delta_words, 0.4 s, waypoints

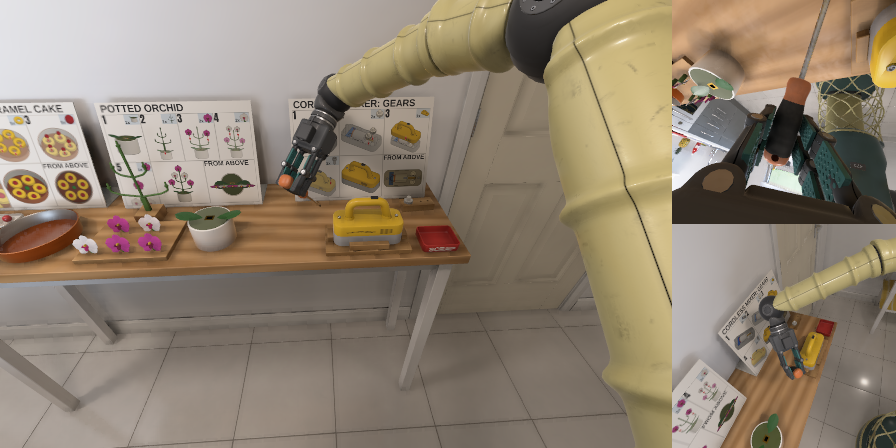R -100 339 593, -44 72 -54, 81 6 -58, 32. Camera 513, 0 61 79, 100 0 0

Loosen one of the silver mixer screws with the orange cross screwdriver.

R right 8 up 25 away 21 tipnear 16 cw 18 tipleft 14 close 32
